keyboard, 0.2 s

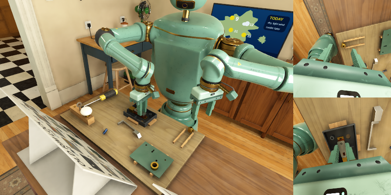R -1 502 634, 1 100 0, -63 1 -78, 21. L 230 424 529, 0 100 0, -91 0 -41, 60. Base. Camera 551, 2 56 83, 100 -4 0

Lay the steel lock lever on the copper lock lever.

R> f5 w1 x21
